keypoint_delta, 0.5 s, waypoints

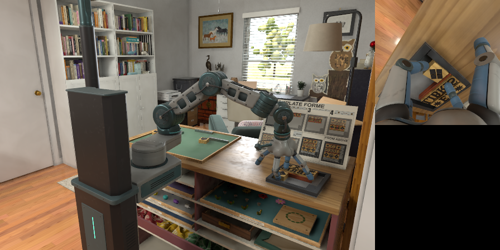R 388 461 987, 15 97 18, 64 -24 73, 59, tips 0 -40 158, 109 0 149, 0 38 158, -110 0 149. Base. Camera 500, 0 26 97, 100 1 0

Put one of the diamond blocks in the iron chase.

R502500503504499505498500498t500502500i502500499m500500500r498500499
